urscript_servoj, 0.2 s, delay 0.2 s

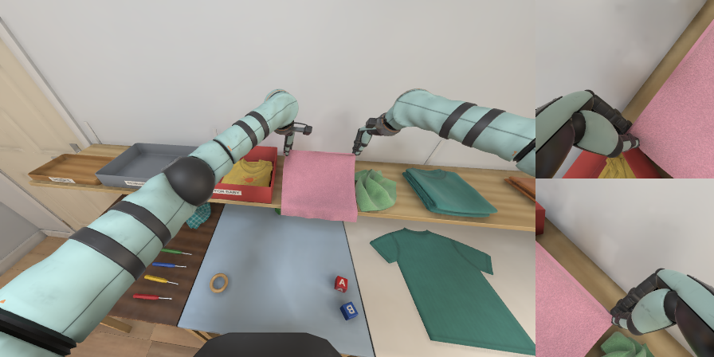R joints 85 69 -77 80 108 -66 54, 597 -299 470, -5 18 -98, 100 -1 -5, 0, tips 12 36 104, 18 41 105, 4 35 103. L joints 89 3 -40 36 69 -88 54, 624 -72 453, -6 1 -100, -96 28 6, 0, tips 13 -33 104, 18 -41 105, 3 -38 105. Torso joints 412. Base. Head 0 40. Camera 83 -3 793, 76 0 -65, 0 -100 0
servoj([1.4838, 1.2106, -1.3429, 1.3928, 1.8841, -1.1466, 0.9349]) # right
rq_move(255) # right
set_thumb([0.012, 0.036, 0.104]) # right
set_index([0.018, 0.041, 0.105]) # right
set_middle([0.004, 0.035, 0.103]) # right
servoj([1.5522, 0.0556, -0.6902, 0.6322, 1.2119, -1.5442, 0.9388]) # left
rq_move(255) # left
set_thumb([0.013, -0.033, 0.104]) # left
set_index([0.018, -0.041, 0.105]) # left
set_middle([0.003, -0.038, 0.105]) # left
set_torso([0.412])
set_base([0.000, 0.000, 0.0000])
set_head([0.0003, 0.6998])

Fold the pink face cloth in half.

servoj([1.4940, 1.2180, -1.3339, 1.4005, 1.8770, -1.1451, 0.9410]) # right
set_thumb([0.016, 0.060, 0.090]) # right
set_index([0.015, 0.021, 0.094]) # right
set_middle([0.004, 0.030, 0.100]) # right
servoj([1.5521, 0.0707, -0.6859, 0.6665, 1.2087, -1.5540, 0.9539]) # left
set_thumb([0.016, -0.061, 0.090]) # left
set_index([0.015, -0.022, 0.095]) # left
set_middle([0.005, -0.029, 0.100]) # left
set_base([0.000, 0.000, 0.0001])
set_head([0.0017, 0.6985])
